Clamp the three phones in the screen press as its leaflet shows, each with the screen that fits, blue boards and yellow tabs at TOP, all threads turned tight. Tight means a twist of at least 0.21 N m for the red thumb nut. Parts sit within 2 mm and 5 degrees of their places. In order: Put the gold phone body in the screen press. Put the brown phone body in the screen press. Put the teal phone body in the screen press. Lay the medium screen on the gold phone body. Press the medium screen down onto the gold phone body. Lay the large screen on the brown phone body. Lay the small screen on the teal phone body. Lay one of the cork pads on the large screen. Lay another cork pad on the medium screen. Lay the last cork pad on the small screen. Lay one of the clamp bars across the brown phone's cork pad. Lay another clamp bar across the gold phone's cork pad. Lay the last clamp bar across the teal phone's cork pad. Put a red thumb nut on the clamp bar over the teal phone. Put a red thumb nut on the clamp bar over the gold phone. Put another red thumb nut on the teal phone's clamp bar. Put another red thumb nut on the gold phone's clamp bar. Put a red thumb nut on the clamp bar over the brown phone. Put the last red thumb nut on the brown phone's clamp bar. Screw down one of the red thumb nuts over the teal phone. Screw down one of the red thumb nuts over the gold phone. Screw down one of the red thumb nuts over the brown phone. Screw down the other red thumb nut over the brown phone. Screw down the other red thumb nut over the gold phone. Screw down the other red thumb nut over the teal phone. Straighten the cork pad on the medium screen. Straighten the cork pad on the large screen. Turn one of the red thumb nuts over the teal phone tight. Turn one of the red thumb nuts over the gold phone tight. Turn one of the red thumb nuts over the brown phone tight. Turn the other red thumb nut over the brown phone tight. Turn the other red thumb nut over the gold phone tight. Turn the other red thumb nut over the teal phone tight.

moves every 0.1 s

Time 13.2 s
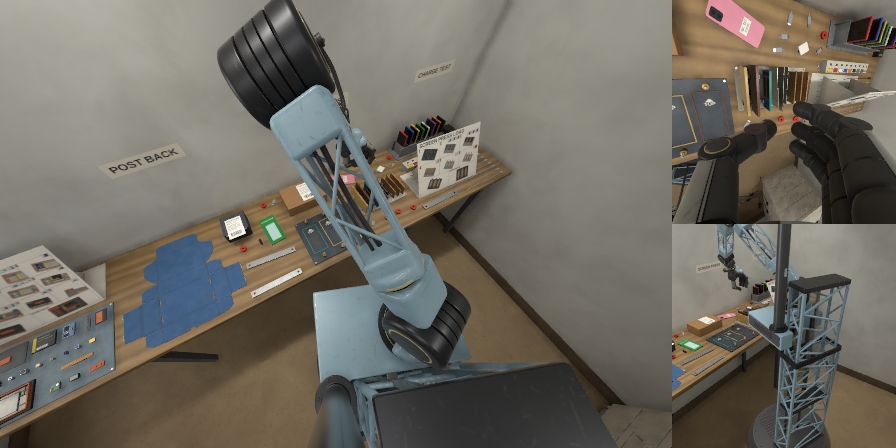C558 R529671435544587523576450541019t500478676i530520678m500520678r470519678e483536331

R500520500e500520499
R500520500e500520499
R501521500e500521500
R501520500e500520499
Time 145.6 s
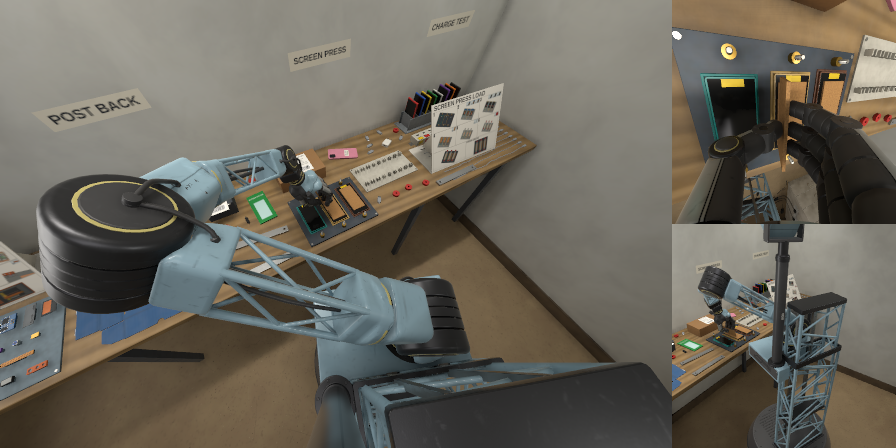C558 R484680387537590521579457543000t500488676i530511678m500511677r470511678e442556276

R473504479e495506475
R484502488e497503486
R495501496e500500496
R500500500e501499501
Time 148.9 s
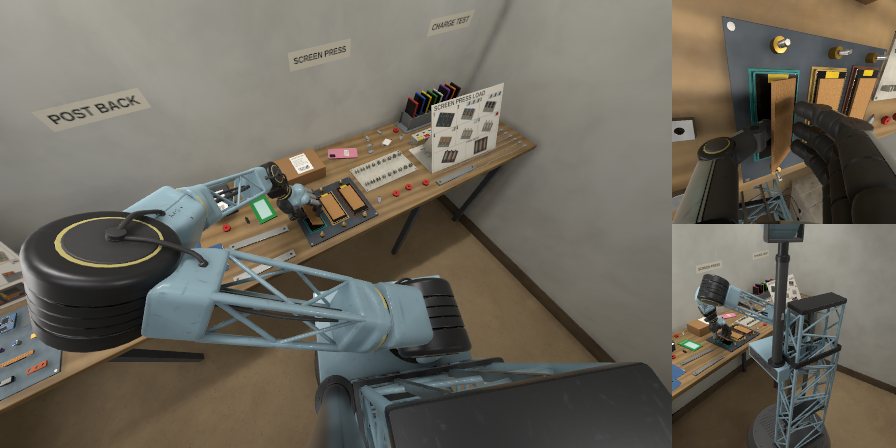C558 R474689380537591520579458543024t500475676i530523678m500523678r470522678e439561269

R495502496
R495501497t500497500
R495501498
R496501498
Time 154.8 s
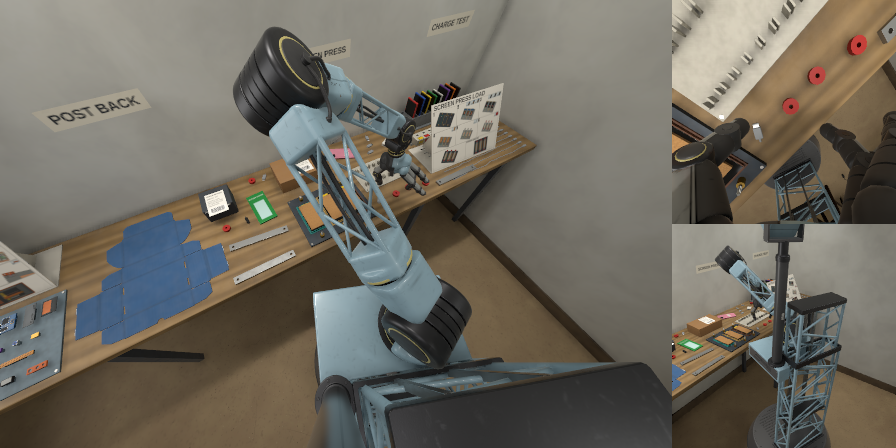C558 R565681411517598504592486463095t500441676i530624657m500560678r470622659e481548343

R539499514501509504500t500505500m500495500
R539500514501509503500t500501500m500495500
R538500513501510503500t500503500m500495500
R539500513502510503500t500502500m500494500e528509525
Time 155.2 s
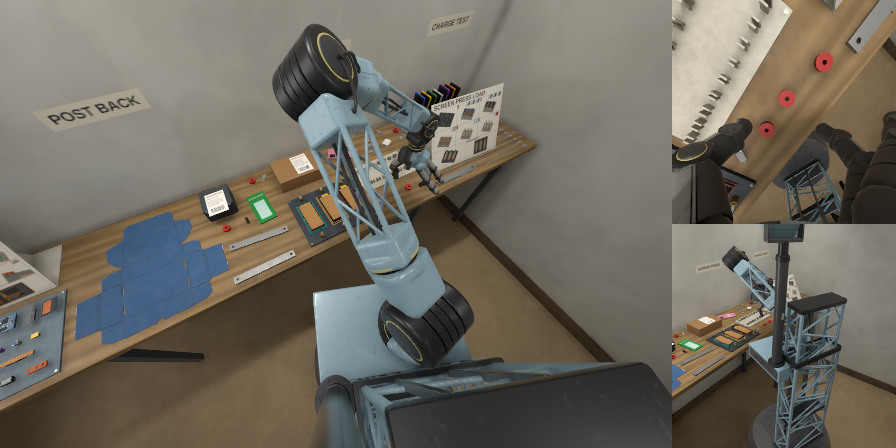C558 R582681416512599503586491450086t500444676i530624657m500554678r470622659e494551355

R539499514502510503500t500504500m500495500
R538500513501510504500t500506500m500494500
R538500513501509504500t500505500m500495499
R539500513502509503500t500505497m500495497e532511521
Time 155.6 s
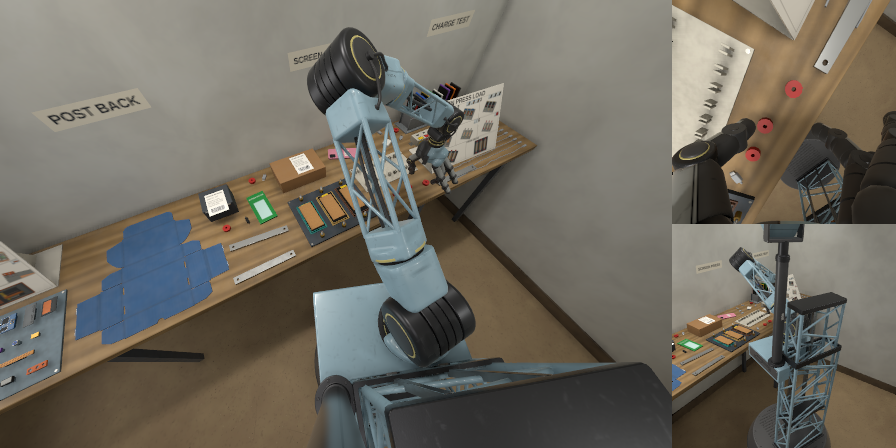C558 R598681422507600503578497437075t500450676i530624657m500547678r470622659e508555365

R539500513502510503500t500505495m500495494e531513520
R538500513501510503500t500506493m500495493e533513519
R539500513501510503500t500505493m500496493e534513517
R539500513502509503500t500506491m500496493e535513516
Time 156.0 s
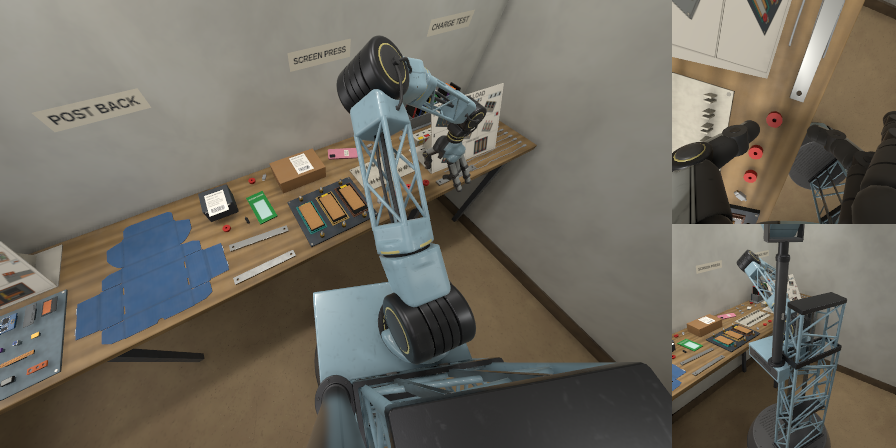C558 R615681428503600504567501426061t500456669i530624657m500540670r470622659e522562374

R538500513502509504500m500496493e536513514
R538500513502510504500t500504493m500496493
R538502513501510503500t500505494m500496495
R537504513501509503500t500507496m500496497
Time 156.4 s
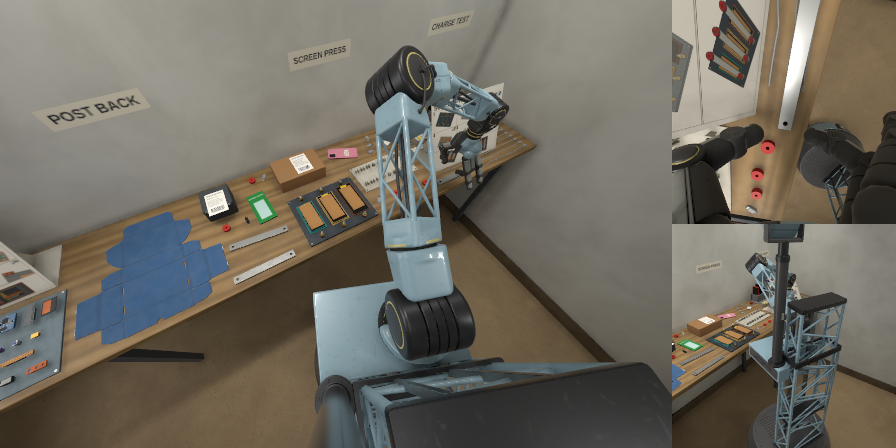C558 R632681434498600505556506417048t500463660i530624657m500535662r470622659e538568380

R530512511502508503500t500506498m500496499
R522517508502506502500t500499500e522518509
R511513504t500499500m500496499
R503505501501501500500t500500501
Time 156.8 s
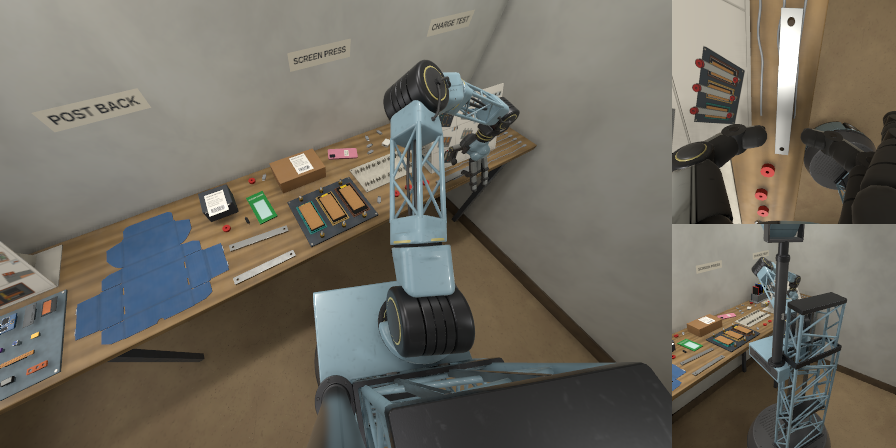C558 R642687437495600507548508413041t500467657i530624657m500531661r470622659e549575384

Rt500503500
Rt500505499i500496503m500496498r500500499
Rt500501500i500501500m500499500r500502498
Rt500502499i500499502m500497499r500501499
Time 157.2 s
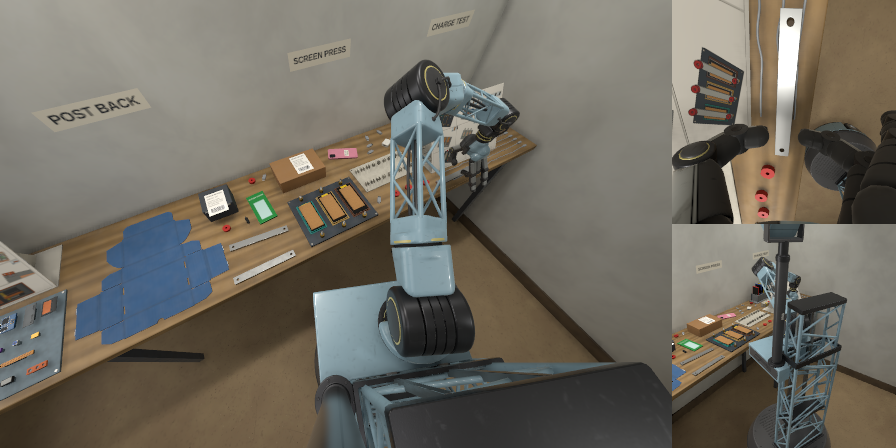C558 R642687437495600507547509412034t500470657i530623658m500527659r470620661e549575383

Rt500500501i500502499m500501501r500503497
Rr500505496
hold
hold
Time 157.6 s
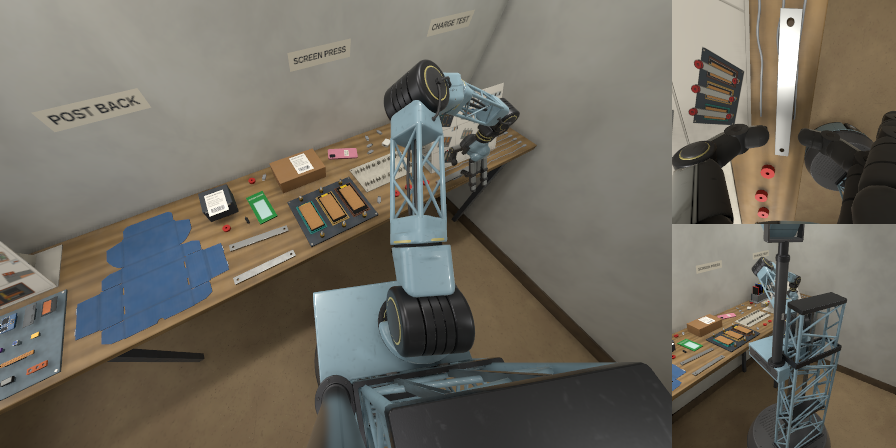C558 R642687437495600508547509412035t500470658i530624657m500528660r470621661e549575384

R495509498r500504496
R490518495500500499500
R487522494
R489521495500501499500r500504496
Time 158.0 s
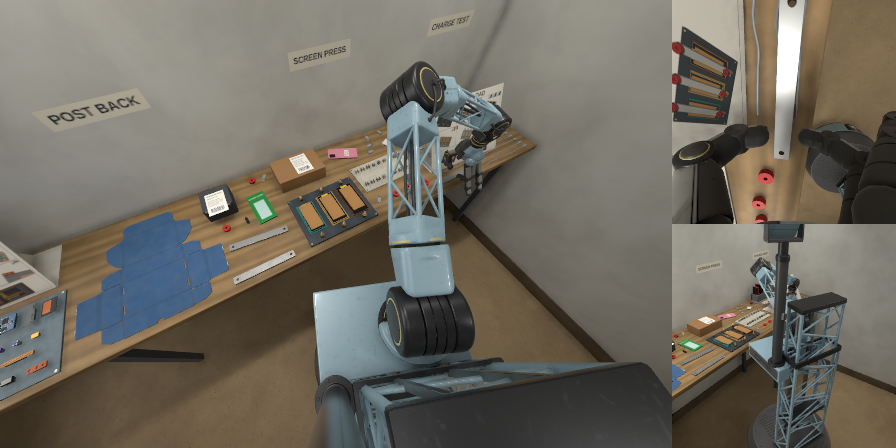C558 R638694436496600508548509412035t500469658i530624657m500528660r470622660e546576384

R494518497r500503497
R496515499
R498512500e498508503
R500511500e499509503
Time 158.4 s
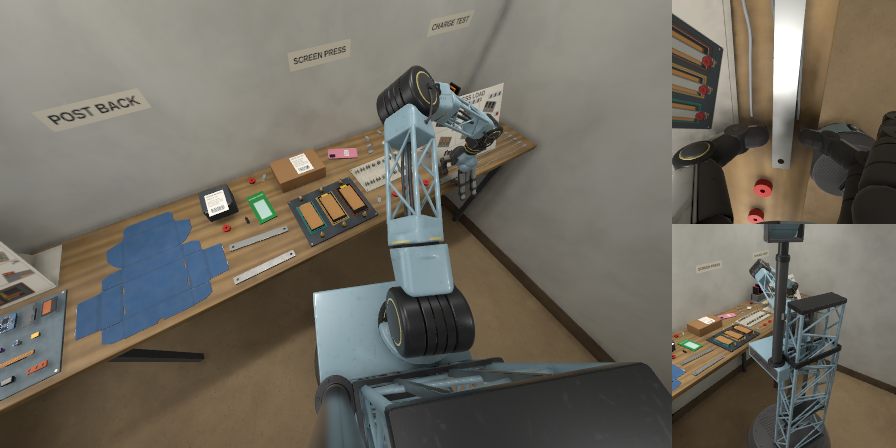C558 R636701435496600508547508412035t500469658i530624657m500528660r470621660e545579385

R500507500r500503497
Rm500501501
Rt500504500m500498502r500504496
Rt500507500m500494502
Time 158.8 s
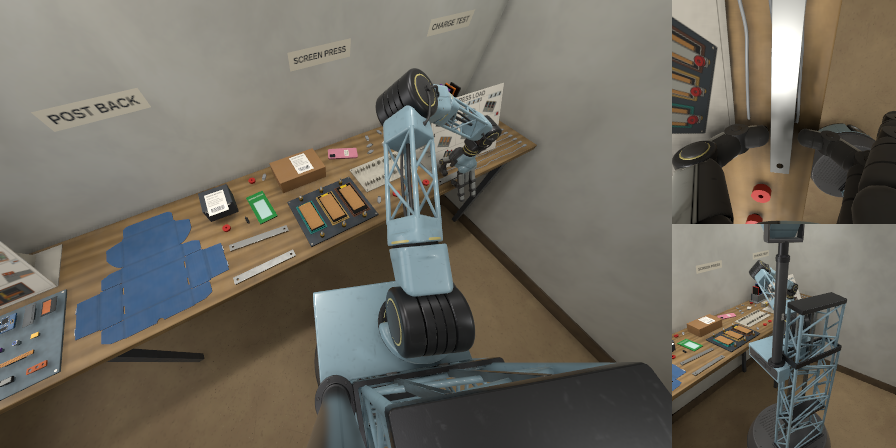C558 R636702435497600507547508412034t500470658i530624657m500527659r470620661e545580386

Rt500510500m500491501
Rt500500499m500501500
Rt500499499i500498502m500500499r500502498
Rt500499498i500495504m500499498r500499500
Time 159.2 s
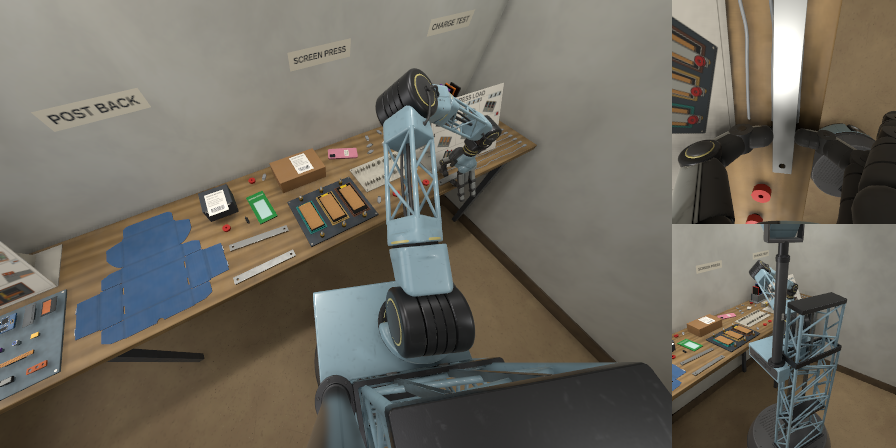C558 R636702435497600507547508412025t500475658i530624657m500523659r470620661e545580386

Rt500504498i500493506m500495499r500498501
Ri500493505m500494499r500498501
R497500498t500505499i500492506m500494499r500499500
R491499495i500492506m500493498r500501499
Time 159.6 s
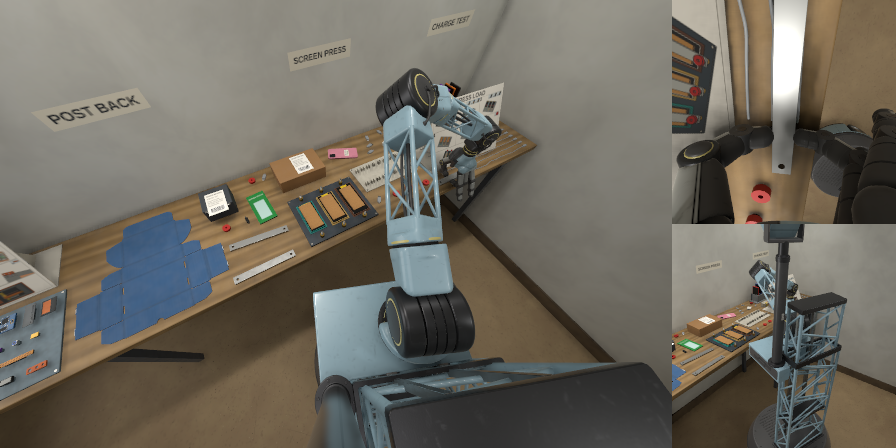C558 R636702435496600507547508412023t500475657i530615665m500521658r470611668e544580385

R484499490t500506499i500492505m500492498r500502499
R480500485t500506498i500492505m500491497r500502499
R479500483t500507497i500493504m500490496r500501499
R477501483i500492504m500489495r500498501e480490494
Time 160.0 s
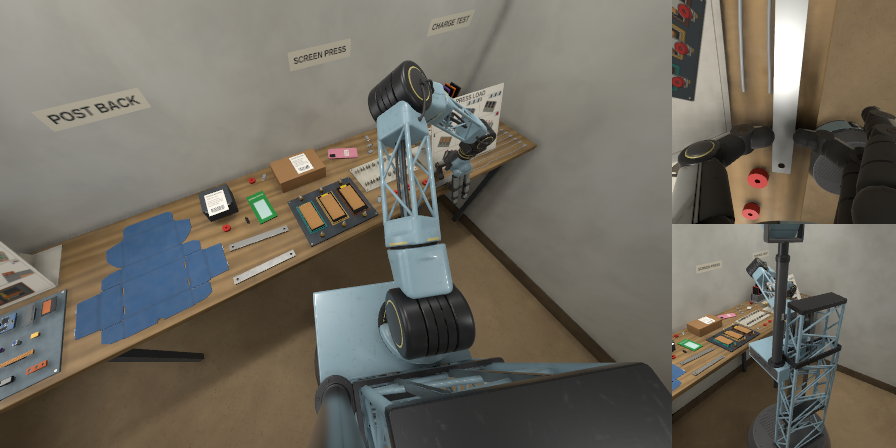C558 R628702429496600508547509412021t500476657i530606671m500521659r470610669e538574383

R477501482i500493504e480491494
R478501483i500493504r500501499e481490493
R483501487t500503499i500499501m500494498r500503498e486493495
R492501493t500499500i500504498m500499500r500503498
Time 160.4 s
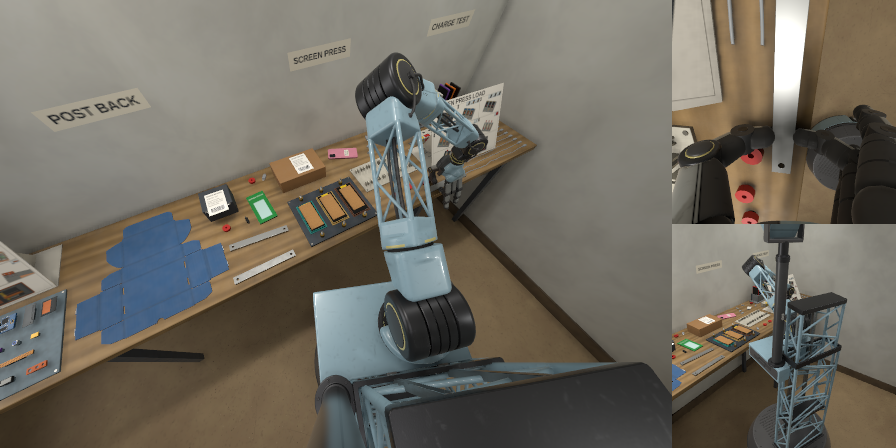C558 R619702422497600508547509412021t500477657i530598675m500521659r470604673e530570380

Rm500501500
Rt500499500
Rt500499500m500501500
Rt500498500m500502500
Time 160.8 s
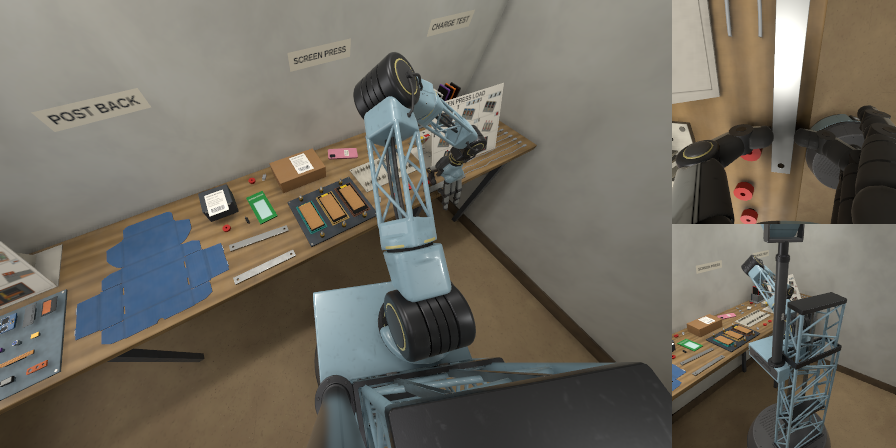C558 R619702422496600508547508412024t500475657i530603673m500522659r470604673e530570380

Rt500494500i500502499m500506500r500505497
Rt500493501i500511493m500507501r500508495
Rt500495501i500515490m500508502r500513491
Rt500498501i500514490m500507502r500509494
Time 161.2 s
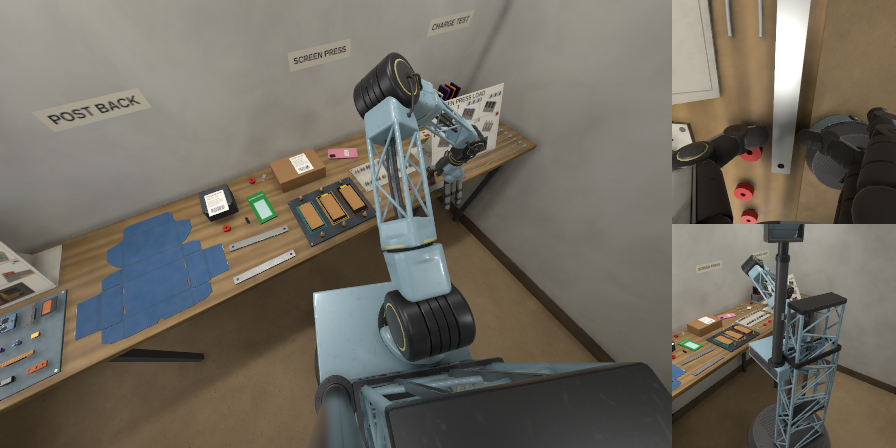C558 R619702422497600507547508412034t500469657i530612667m500527658r470610669e530570380

Ri500511491m500506502r500512490
Ri500507494m500505502r500510492
Ri500505496r500508493
Rm500504503
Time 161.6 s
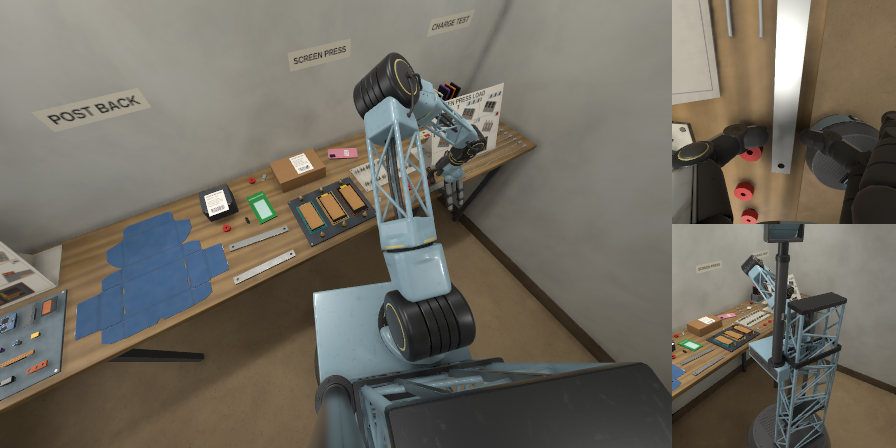C558 R619702422497600507547508412037t500469658i530624657m500529659r470623658e530570380

Ri500501499r500502498
Rm500503503
Rm500503503
Ri500503497
Rm500503503
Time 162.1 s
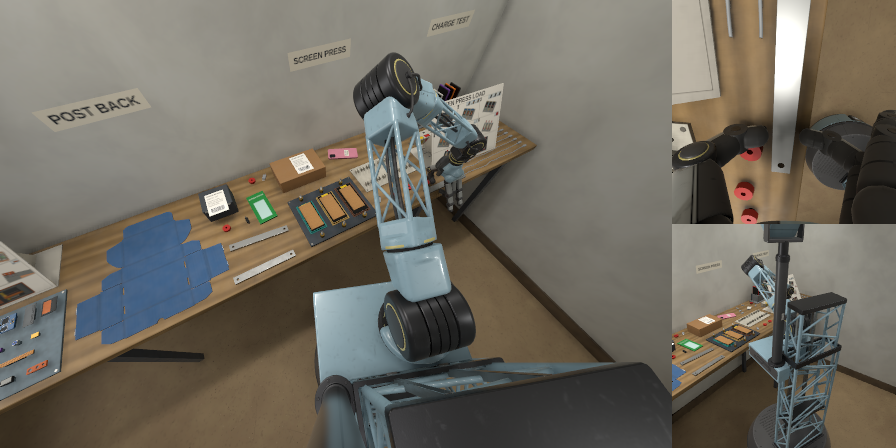C558 R619702422497600507547508412037t500469658i530621660m500529660r470624657e530570380

R502497501500500500500t500499500m500505503
R505490503499500499500
R511487506495501498500m500503501
R519491511491501496500m500498498
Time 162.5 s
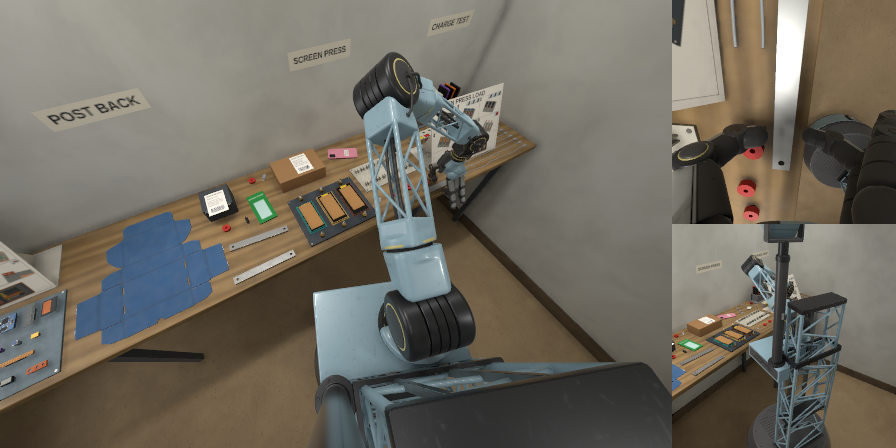C558 R621698423498600504546504412042t500468658i530622660m500533662r470624657e530571381

R522499513490501495500i500504496m500497498
R520505511491500495500e503531513
R513508507494500496500
R506512504i500503497
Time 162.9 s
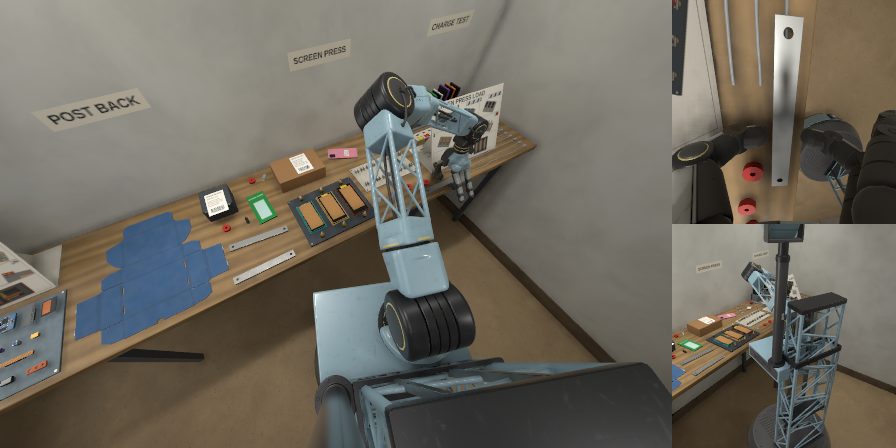C558 R629699427505599491546489412039t500468658i530622660m500531661r470624657e531583385

R502510501
R500505500
hold
Ri500503497
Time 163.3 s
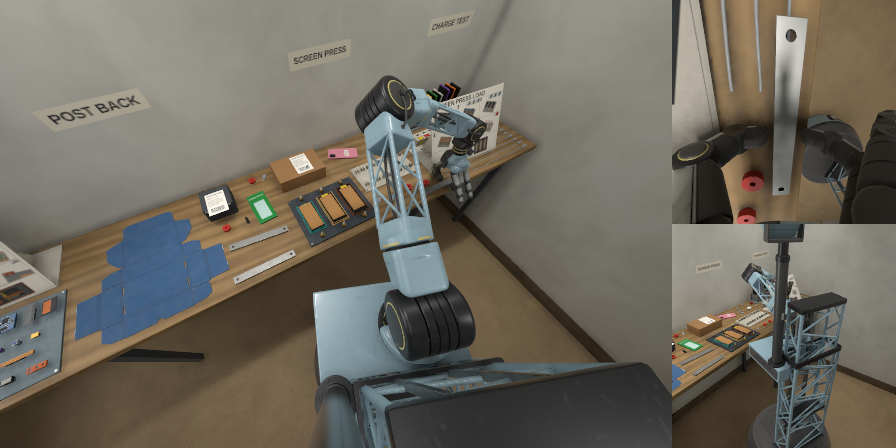C558 R630702428505599491546490412039t500469657i530621660m500531661r470624657e532584386

Rt500502501i500504496m500496499
Rt500506501i500504496m500492499
Rt500509501m500490500
Rt500510501m500494500
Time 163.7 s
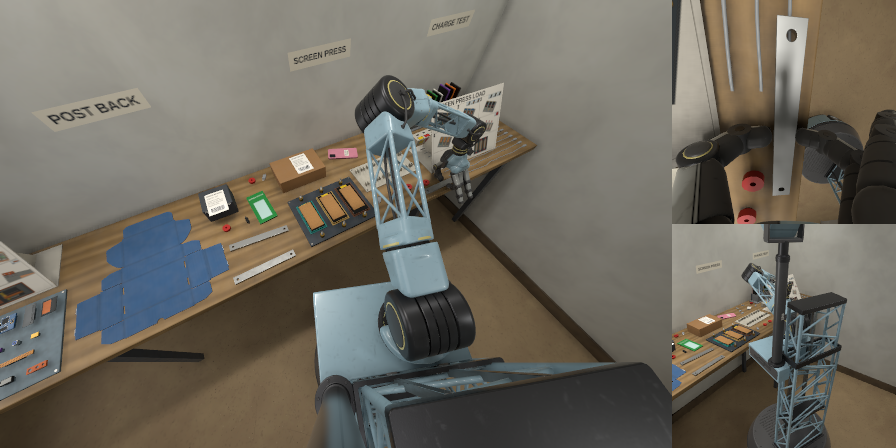C558 R630702428505599491546490412025t500475657i530620661m500523660r470624657e532584386

Rt500499500i500504497m500497498r500498501
Rt500501498i500500499m500491495r500493506
Rt500506495i500496503m500483490r500492506
Ri500492506r500492506
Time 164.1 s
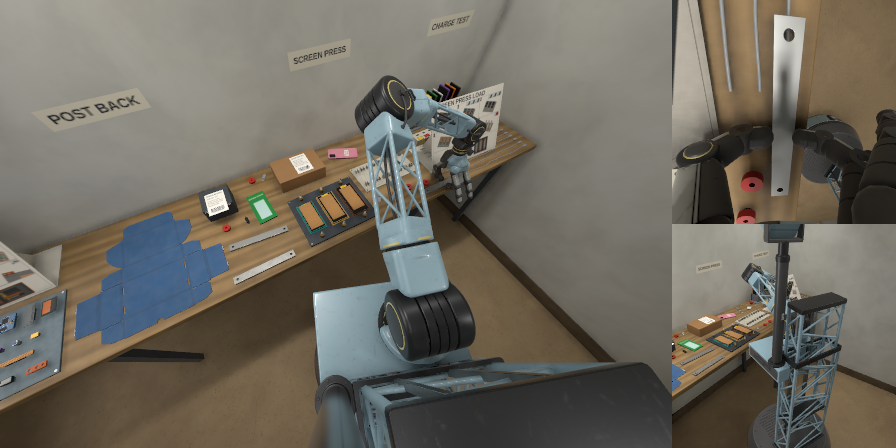C558 R630702428505599491546489412022t500475656i530619662m500520658r470618662e532584386

Rt500510497i500492506m500486495r500492506
Ri500492506m500485495r500492505
Rt500511496i500492505m500484494r500492505
Rt500511495i500492505m500483493r500492505
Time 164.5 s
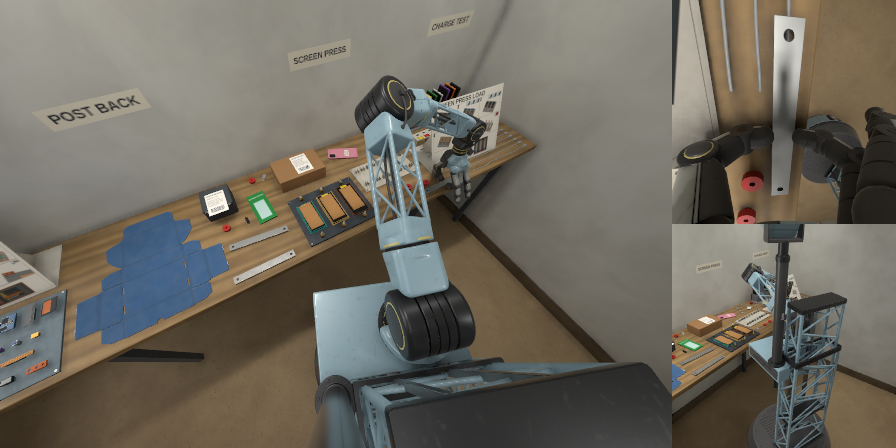C558 R630701428505599491546489412021t500476657i530608669m500520659r470608669e532584386

Rt500512495i500492505m500482492r500493504
Ri500492505r500493504
Ri500493504m500483492r500493504
R500497499t500511495i500496502m500483493r500494503
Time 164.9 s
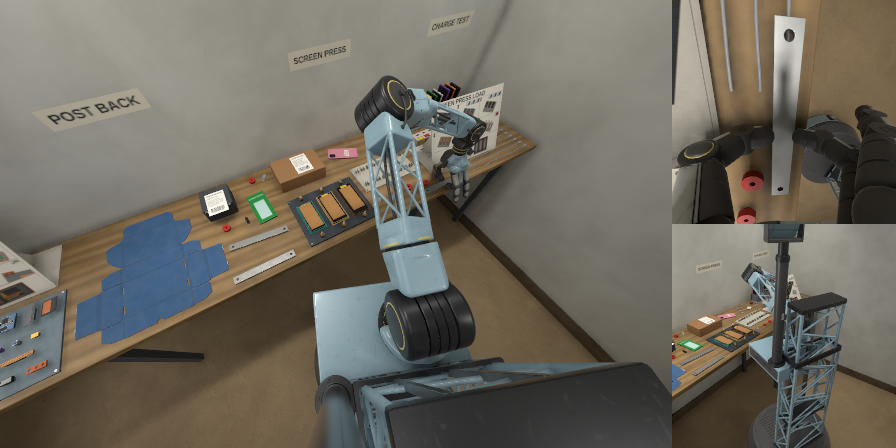C558 R630701428505599491546489412021t500476657i530600675m500520659r470600674e532584386

R500488499t500510495i500498501m500484493r500494503
R499473499500498500500i500498501
R497458499500495500500t500509495m500485492e493476490
R486456497500490500500t500508495m500486493e483472486
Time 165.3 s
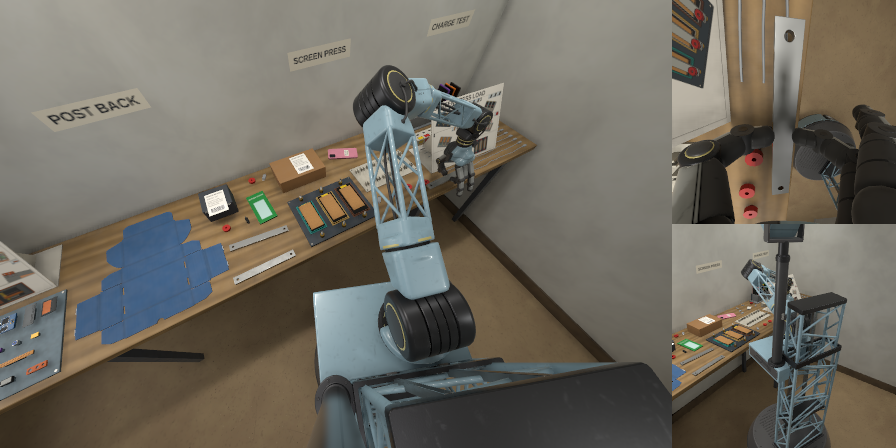C558 R629688427506599491550489414020t500476658i530598675m500520660r470595676e530578383

R468466494500484500500i500499500m500487493e471469481
R454480490499480500500t500508496m500488494e463470477
R448492488499479500500t500507496i500499500e461474476
R446499488499479500500i500498501e461477475
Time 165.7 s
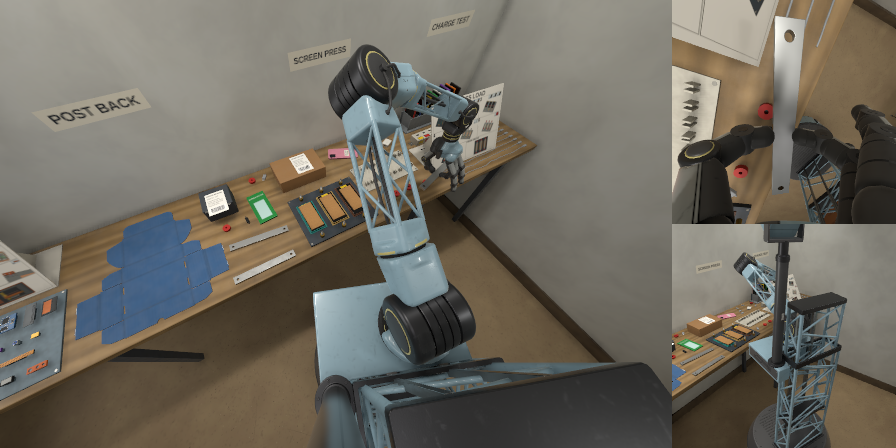C558 R609681423508599493573489433020t500476657i530596676m500520660r470595676e515565374

R446500488500479500500m500489494e464478474
R445500489500479500500e466479472
R445500489499478500500e469479471
R445500488499478500500e471480470
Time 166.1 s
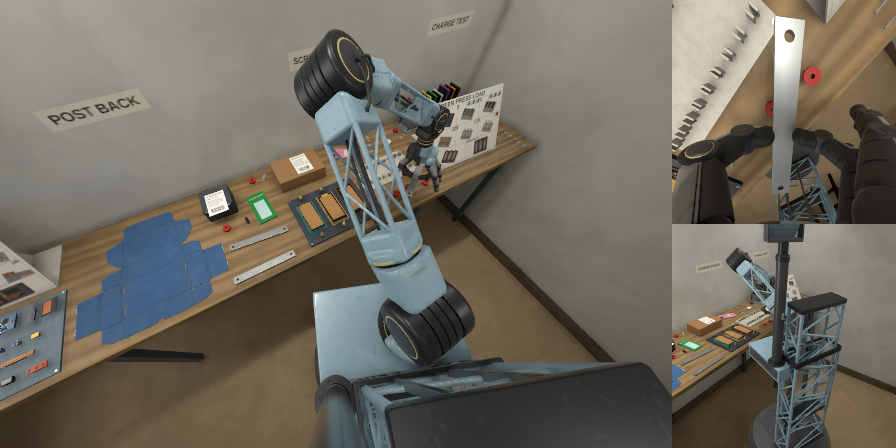C558 R585682418511599496591489461020t500476657i530595677m500520660r470595676e500555361

R446500488499479501500e474480469
R446500488499479501500e477481468
R446500489500479500500e478482467
R446499488500479500500e480482467
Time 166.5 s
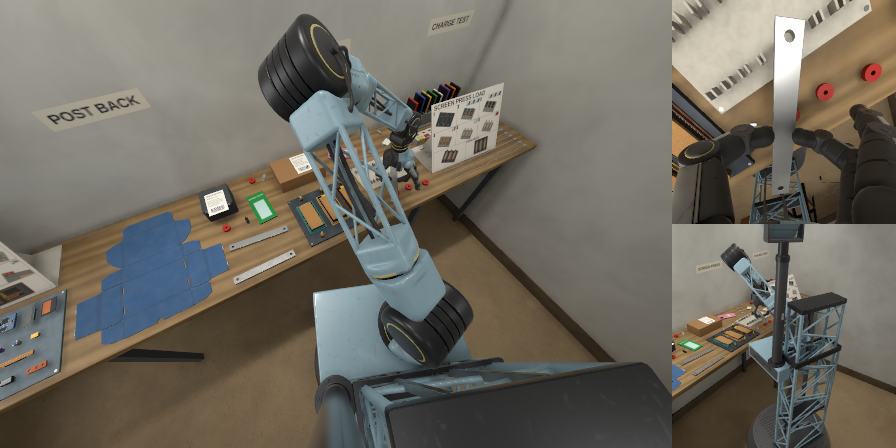C558 R561681413511599500599489492020t500476657i530595677m500520660r470595676e489546347

R446499488499479501500e483483469
R446500489499479501500
R447500489500479500500
R447501488500479500500
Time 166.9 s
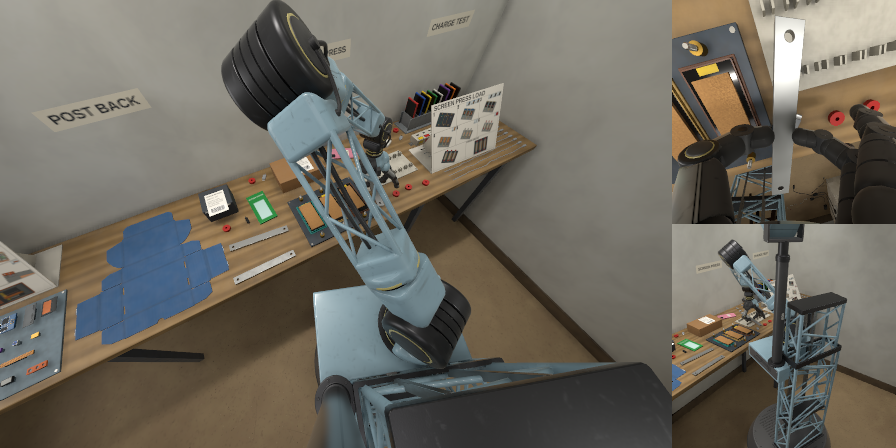C558 R538682409511599503596489524020t500476657i530595677m500520660r470595676e482539333

R448502488499479501500e489490473
R455507491499482501500
R468515493500487501500
R483516496500493501500
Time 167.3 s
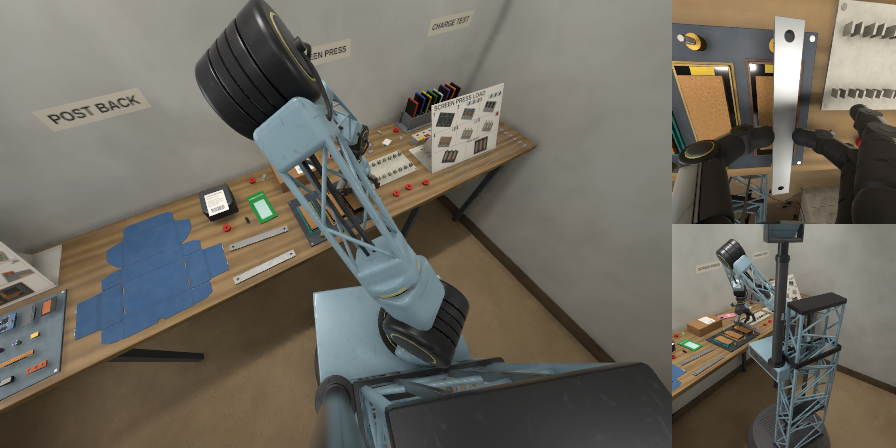C558 R521686405510599505588489547020t500476657i530595677m500520660r470595676e478537325

R494509499
hold
R500499499500500500500
hold
